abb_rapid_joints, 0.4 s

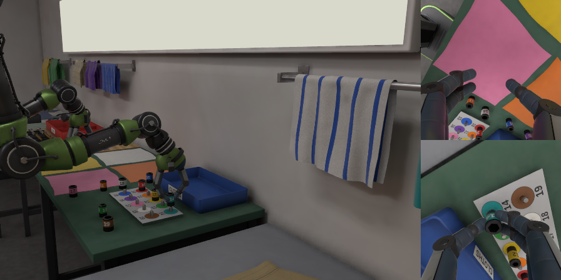R joints -4 4 99 -17 -66 -154, 555 -217 64, 1 0 -100, -94 34 -1, 12, tips 0 -13 145, 12 14 146, -12 17 146. L joints 2 -14 129 -19 -80 -153, 416 268 134, 0 0 -100, 85 53 0, 45, tips 0 32 145, 12 -30 147, -12 -30 147. Torso joints 717. Base. Camera 41 -1241 487, 53 82 -21, 84 -54 0
T_ROB_R: MoveAbsJ [-3.9,4.0,98.9,-16.6,-65.8,-154.1], vmax, fine, tool0;
T_ROB_R: g_MoveTo 11.9;
T_ROB_R: Set_thumb [0.0,-13.3,145.2];
T_ROB_R: Set_index [11.5,14.2,146.1];
T_ROB_R: Set_middle [-11.5,17.2,146.3];
T_ROB_L: MoveAbsJ [2.0,-13.6,129.0,-19.0,-79.8,-152.6], vmax, fine, tool0;
T_ROB_L: g_MoveTo 45.0;
T_ROB_L: Set_thumb [0.0,31.7,145.3];
T_ROB_L: Set_index [11.5,-30.4,146.7];
T_ROB_L: Set_middle [-11.5,-30.4,146.7];
Set_torso [716.7];
Set_base [0.0,0.0,0.0];

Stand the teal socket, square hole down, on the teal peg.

T_ROB_R: MoveAbsJ [-3.9,3.9,97.6,-16.8,-64.4,-153.6], vmax, fine, tool0;
T_ROB_R: g_MoveTo 0.0;
T_ROB_R: Set_thumb [0.0,0.2,139.2];
T_ROB_R: Set_index [11.5,4.1,142.2];
T_ROB_R: Set_middle [-11.5,3.2,141.1];
T_ROB_L: g_MoveTo 45.3;
T_ROB_L: Set_thumb [0.0,32.0,145.4];
T_ROB_L: Set_index [11.5,-30.7,146.8];
T_ROB_L: Set_middle [-11.5,-30.7,146.8];
Set_base [0.1,0.0,0.0];
